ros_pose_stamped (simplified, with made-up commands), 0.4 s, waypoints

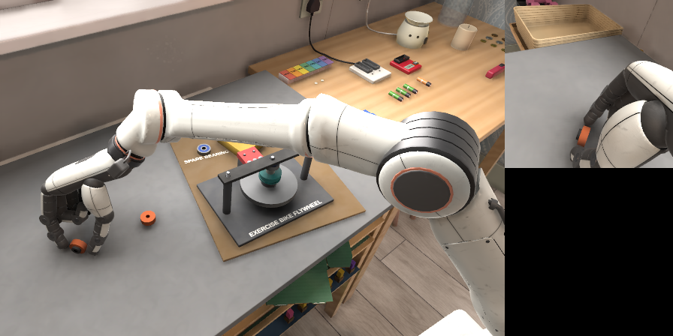R 616 526 22, -31 26 -91, 64 77 0, 21, tips 22 37 176, 21 97 178, 9 62 100, -14 57 92, -31 56 82. Base. Camera 125 488 641, 59 -40 -70, -50 -86 7
pose: {position: {x: 0.6158, y: 0.5263, z: 0.0221}, orientation: {x: -0.333, y: -0.919, z: -0.072, w: 0.197}}
gripper: {position: 0.0211}
thumb: {thumb_x: 0.0215, thumb_y: 0.0371, thumb_z: 0.1762}
index: {index_x: 0.0214, index_y: 0.0970, index_z: 0.1782}
middle: {middle_x: 0.0089, middle_y: 0.0620, middle_z: 0.1003}
ring: {ring_x: -0.0139, ring_y: 0.0571, ring_z: 0.0916}
little: {little_x: -0.0309, little_y: 0.0560, little_z: 0.0818}
base: {forward: 0.0000, left: 0.0000, turn_left: 0.000}

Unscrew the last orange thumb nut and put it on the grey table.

pose: {position: {x: 0.6176, y: 0.5249, z: 0.0212}, orientation: {x: -0.322, y: -0.888, z: -0.114, w: 0.307}}
gripper: {position: 0.0207}
thumb: {thumb_x: 0.0217, thumb_y: 0.0370, thumb_z: 0.1762}
index: {index_x: 0.0210, index_y: 0.0964, index_z: 0.1781}
middle: {middle_x: 0.0090, middle_y: 0.0619, middle_z: 0.1045}
ring: {ring_x: -0.0139, ring_y: 0.0570, ring_z: 0.0939}
little: {little_x: -0.0299, little_y: 0.0560, little_z: 0.0839}
base: {forward: -0.0001, left: 0.0000, turn_left: 0.000}
